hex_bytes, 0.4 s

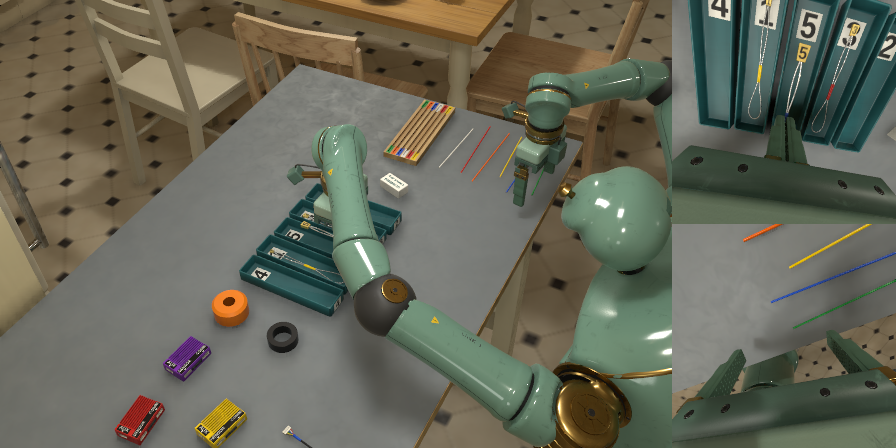R 338 981 1105, 0 100 1, 64 -1 77, 110. L -44 965 961, -2 100 1, 53 1 85, 1. Camera 1032, -4 70 72, 100 6 0

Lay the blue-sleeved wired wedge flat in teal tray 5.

8007FF8008008008000009CB85381F7F28197DEFFF
